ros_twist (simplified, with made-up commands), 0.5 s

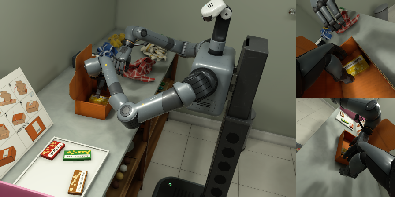R 520 -151 936, -1 -1 -100, 20 98 -1, 34, tips 17 22 123, 26 72 125, 6 72 124, -15 72 121. L 586 -8 862, 1 -1 -100, -10 99 -1, 73, tips 16 -2 124, 28 -91 125, 6 -91 125, -17 -92 121. Base. Camera 6 1368 1723, 20 -84 -51, -95 -29 11

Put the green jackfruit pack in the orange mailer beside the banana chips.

right_twist: {linear: {x: 0.000, y: 0.000, z: 0.000}, angular: {x: 0.00, y: 0.00, z: 0.00}}
right_gripper: {position: 0.034}
right_thumb: {thumb_x: 0.000, thumb_y: 0.000, thumb_z: 0.000}
right_index: {index_x: 0.000, index_y: 0.000, index_z: 0.000}
right_middle: {middle_x: 0.000, middle_y: 0.000, middle_z: 0.000}
right_ring: {ring_x: 0.000, ring_y: 0.000, ring_z: 0.000}
left_twist: {linear: {x: -0.033, y: 0.190, z: 0.103}, angular: {x: 0.01, y: 0.01, z: 0.15}}
left_gripper: {position: 0.074}
left_thumb: {thumb_x: 0.000, thumb_y: 0.000, thumb_z: 0.000}
left_index: {index_x: 0.000, index_y: 0.000, index_z: 0.000}
left_middle: {middle_x: 0.000, middle_y: 0.000, middle_z: 0.000}
left_ring: {ring_x: 0.000, ring_y: 0.000, ring_z: 0.000}
cmd_vel: {linear: {x: 0.000, y: 0.000}, angular: {z: 0.000}}
